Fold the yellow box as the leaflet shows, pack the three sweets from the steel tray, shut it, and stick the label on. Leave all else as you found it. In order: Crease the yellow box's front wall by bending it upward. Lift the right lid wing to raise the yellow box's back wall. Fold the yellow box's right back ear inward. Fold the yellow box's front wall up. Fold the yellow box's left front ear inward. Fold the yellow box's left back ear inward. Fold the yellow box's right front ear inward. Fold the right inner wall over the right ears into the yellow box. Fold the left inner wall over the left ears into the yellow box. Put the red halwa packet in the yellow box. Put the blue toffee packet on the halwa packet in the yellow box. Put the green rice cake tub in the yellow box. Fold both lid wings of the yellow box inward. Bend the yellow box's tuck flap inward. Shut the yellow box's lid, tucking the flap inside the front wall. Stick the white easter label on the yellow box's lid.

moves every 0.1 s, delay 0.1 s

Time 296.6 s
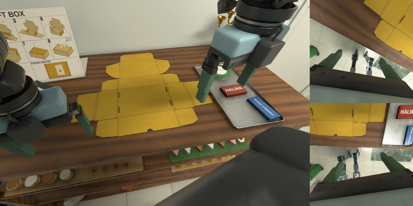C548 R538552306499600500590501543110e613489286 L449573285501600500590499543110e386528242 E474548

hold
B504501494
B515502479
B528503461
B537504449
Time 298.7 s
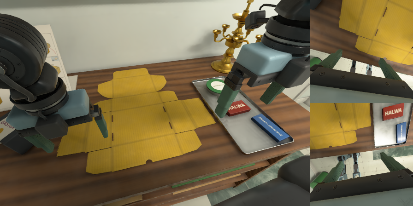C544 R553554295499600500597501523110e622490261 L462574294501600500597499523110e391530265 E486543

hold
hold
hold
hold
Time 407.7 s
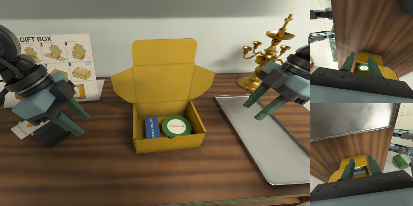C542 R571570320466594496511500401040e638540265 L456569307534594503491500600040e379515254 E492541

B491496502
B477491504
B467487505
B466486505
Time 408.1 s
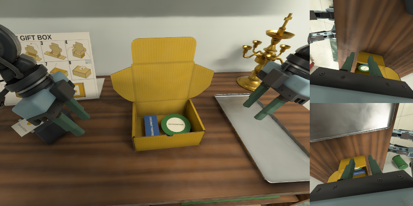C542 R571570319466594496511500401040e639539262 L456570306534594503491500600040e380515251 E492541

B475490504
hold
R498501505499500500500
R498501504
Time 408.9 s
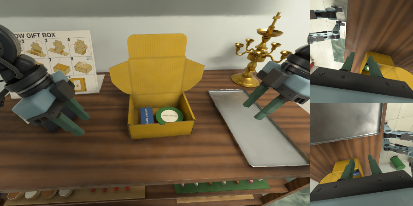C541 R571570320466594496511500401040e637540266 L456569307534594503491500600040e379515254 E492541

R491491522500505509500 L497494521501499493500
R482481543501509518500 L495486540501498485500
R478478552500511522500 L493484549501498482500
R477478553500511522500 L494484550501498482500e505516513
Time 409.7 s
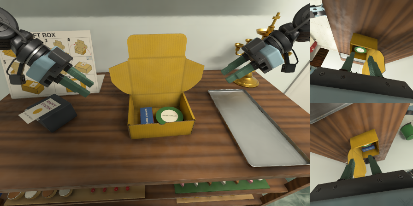C541 R556555354426566508488498401040e624542284 L453558339569572507487502599040e385528266 E492541

R483495530499504509500e481498517 L510489546501498486500
R494498510e494498505 L513491543501498490500
R500499500e500500500 L511494529501499495500
Re500501500 L506497512
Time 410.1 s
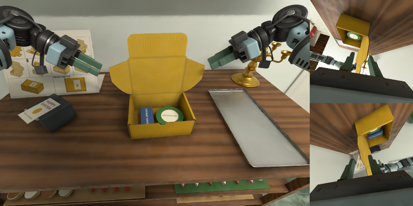C542 R550553364419558510484495401040e619541288 L456554356580559509486504599040e398532276 E492541

L500499503500499500500
hold
R500501500500500500497 L500500500500500500497
R495505501 L506504501
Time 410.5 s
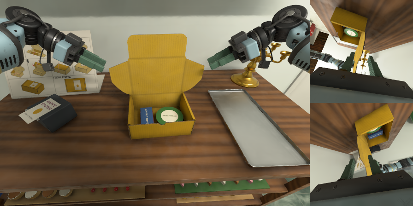C541 R550553364419558511484496401040e619542288 L458554360581558510485504599040e402532279 E492541

R485511502501501500496 L515511502501501500497
R477516503 L521516503501502500500
R476517503502500500466 L523517504501502500466
R482512502 L517512503501501500500
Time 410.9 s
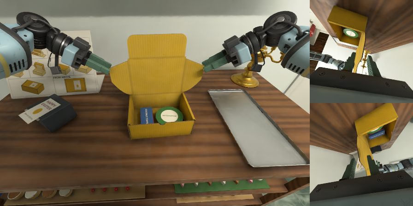C541 R545557365419558512483497402034e617544289 L463558361581557509487503599034e404534280 E492541

R493505501 L507505501
R498500500
R499500500
R499500499499505498500 L501501499499494502500
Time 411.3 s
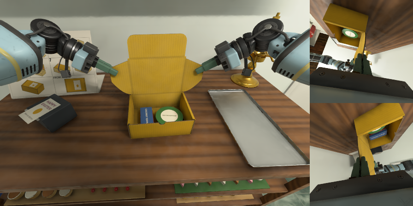C541 R540561366419558513483498401002e616545290 L467561361581557509488502599002e406536281 E492541

R498500497498511495500 L502501496498485505500
R497500495497515492500 L503501493497480508500
R497500494497517490500 L504501492496478510500
R496500494496517490500 L505501493496477509500e491463485
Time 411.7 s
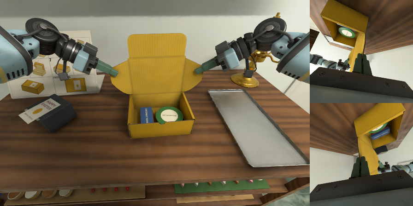C541 R540561365424562522469496405003e619543288 L468561360576561522469504595002e397532276 E492541

R496500494496516491500 L506501493495477509500e501459488
R495500495495516491500 L506500493494478510500
R495500496495516491500e493480503 L506500494493478510500
R495499496495516490500 L507500495493478509500e523464497
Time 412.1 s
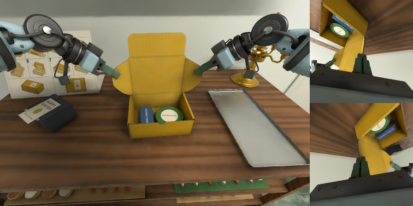C541 R539561363439571535445495417003e621537286 L469561357558571540438506578003e395516270 E492541

R495500495494516490500 L507500495493478509500e524474500
R494500495494517491500 L508500495493478508500e526480503
R493500494495518491500 L508501495493478508500e527483504
R493501493495520492500 L508501495494478508500e527488506
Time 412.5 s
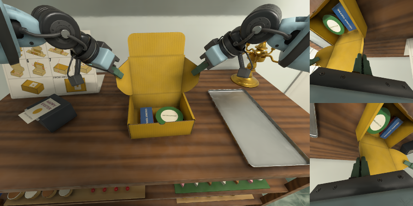C541 R537560361457580542425494434003e617530288 L472560355536580549415506552003e404504269 E492541

R492501493496522492500 L508502494494477507500e526494508
R492502493496523493500 L508502494494477506500e526498510
R492502494495523494500 L509503495494477505500e527503513
R492503495494523495500 L509504496493476504500e526508514
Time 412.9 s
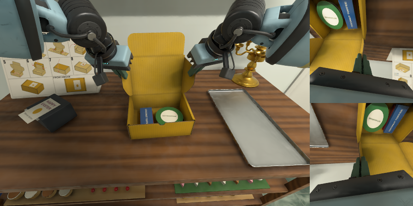C541 R533560358480585549406497467003e608522292 L477560352510585551401503515002e417501273 E492541

R493504495493524496500 L509504497493476502500e529507513
R494507491496522498500 L508507493496478500500e523503508
R496511484501517501500 L506511485501483499500e509502504
R500518477507510503500 L504519478507489499500e492506502
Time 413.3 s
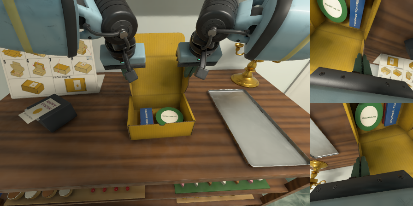C541 R529561355499586551400499499003e600518295 L481561350492586550402501483003e425501276 E492541

R504525473513503505500 L501526473514496498500e480510501
R506532473518498504500 L499533473519502500500e477517503
R507537477519495502500 L498537478520505502500e488520507
R505531485514496501500 L498532486514504502500
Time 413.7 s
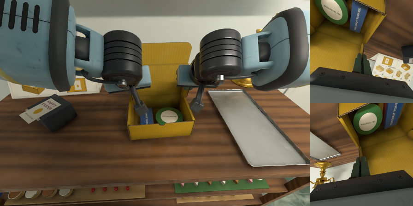C541 R530569345496569572400496499003e608524293 L482569339491569572402505483003e419506277 E492541

R503519494505498501500 L498520495
hold
L498506503497500499500
hold
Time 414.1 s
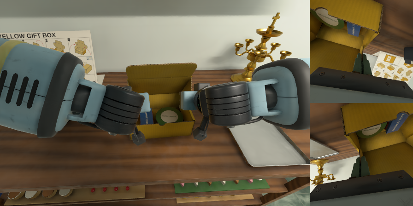C541 R531575341493561579400496495002e610527293 L482575336492561579401505486002e419507278 E492541

hold
R501507500499501501500 L499507502500499500500
R501508499502501502500 L499509500503499500500
R501509499504500501500 L499510500504499500500
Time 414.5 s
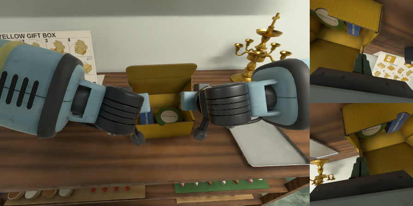C541 R531575341494559580400496495002e610528293 L482575336492559580401505486002e419508278 E492541

R501508499504500501500 L499509500504500500500
R501507498504500502500e501504500 L499508499504500500500
R501507498503500502500 L499508499503499500500e504503503
R500505499501500501500 L499505500501499499500
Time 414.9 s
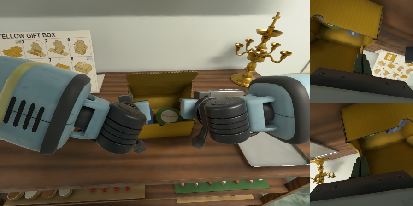C541 R531577340493552585400495494002e609529293 L482577334491552585401505487002e420510279 E492541

hold
L499503502
hold
L499503502499500500513
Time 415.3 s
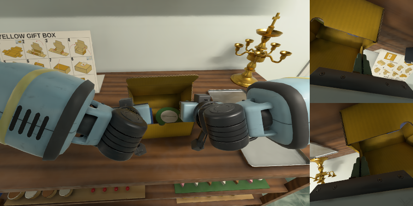C541 R531578340493550586400495495002e609530294 L482578334491550586401506486002e421510280 E492541

hold
hold
hold
L500498499498500499505
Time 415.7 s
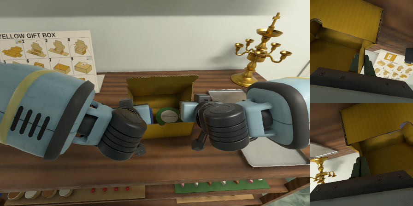C541 R531578339493550586400495495002e609530294 L482579335491551586401505487015e421511280 E492541

L501489492491500499500
L502479484484500498506e485485488
R501502501 L502475480481501498500e480488487
L502475480481503500500e481496491
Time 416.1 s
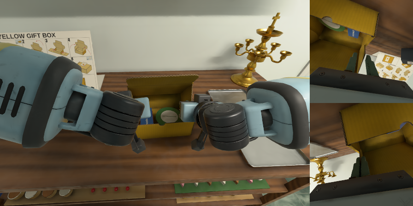C541 R531578340493550586400495495002e609530294 L482572329493567574401505486026e416506276 E492541

L504473480486514512500e489496493
L505470481493526524500e494494494
L505470481496532529500e496496496
L505470483497533530503e498495496
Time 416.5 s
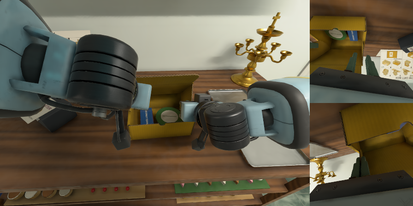C541 R531578340493550586400495494002e609530294 L484559320494575566405476519026e412504273 E492541

L508470485497534530500e502497499
L511471489497534530500e508495500
L517475499497533530500e515494503
L523478510497533530500e522498507
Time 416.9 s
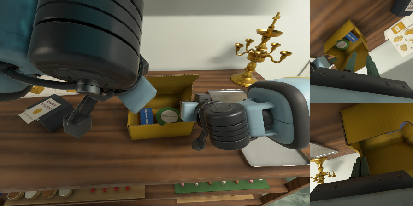C541 R531578340493551586400495494002e609530294 L489546315494574567445442560029e415502273 E492541

L525483516497531528500e524499507
L522488516498528524500
L513493510499517515500
L504498504
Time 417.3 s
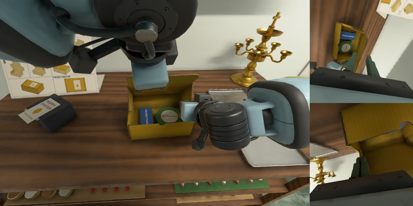C541 R531578339493550586400495494002e609530293 L498540321494575566493434574029e424501275 E492541

L500500501500501501500
hold
hold
L499508507500500500496
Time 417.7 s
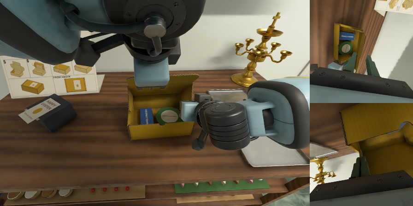C541 R531578339493550586400495494002e609530293 L498540321494575566494433574029e424500275 E492541

L499515514500500500491
L499519517
L499517515500500500480
L499511509
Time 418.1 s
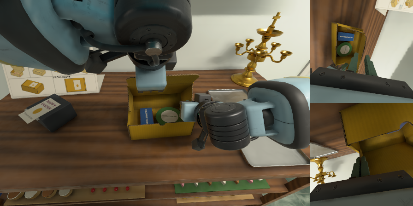C541 R531578339493550586400495494002e609530293 L497546326494575566494434574014e424504277 E492541

hold
R500502500499500501500
R500502500499500501513
hold
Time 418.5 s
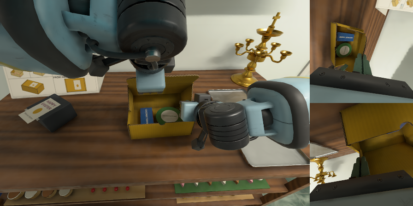C541 R531578340493550586400495495002e609530294 L497548327494575566494433574002e424505278 E492541

hold
hold
R500498499498500500505
R501489492491500499500
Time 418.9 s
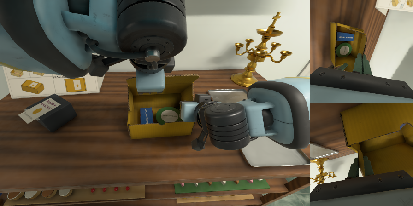C541 R531578339493551586400495495020e609530293 L497548328494575566494433574002e424505278 E492541

R502480483484500499506
R503475478481500499500
R507477480480501498500 L500502501501500500500
R527487491477500497500 L500504499510500501500
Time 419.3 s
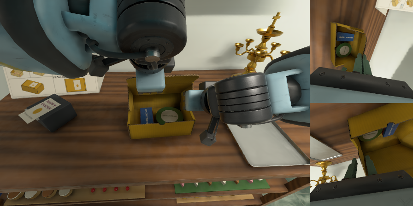C541 R532570332494569572400495496026e611523290 L497548328494574567494433574002e424505278 E492541

R547498505475498496500 L500507497520500502500
R549500523474498496500e522505483 L501508497524500502500
R535497535474498496500e499499501 L501506499524500503500
R516495539477498497500e480495516 L500505500522500502500
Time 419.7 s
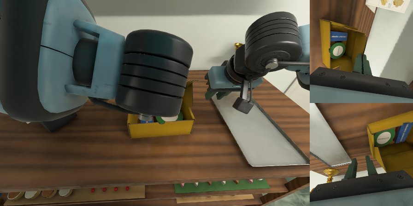C541 R550567339497593537400499495026e620522283 L497551326493549587496413549002e426504278 E492541

R503495537481498497500e468492523 L499504500520500502500
R497494536484498497500e460494527 L500504500518500502500
R490494536488499498500e457497526 L500504501518500502500
R484494536491499499500 L500505502519500502500
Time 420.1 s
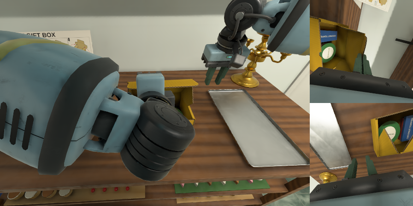C541 R550565353498599514400500492026e609520291 L497552326492527596498404527002e431505279 E492541

R477496534494500499520 L500505503520500502500
R462501525497500499500 L500506503522499502500e532504503
R447506516500500499538 L500506503521500502500e536501500
R441509507 L500502502513500502500e523500499
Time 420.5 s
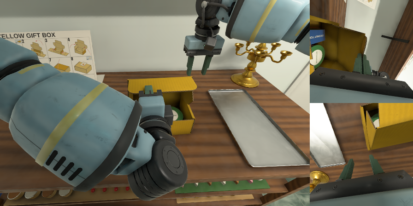C542 R537564365499600506400500491053e587520300 L497556328491497600500400497002e441508281 E492541

R440512500501501500520 L499498501502500501500
R443516491 L499495500491500499500
R450519483501500500500 L500492499484500499500
R468519480 L500491499481500498500
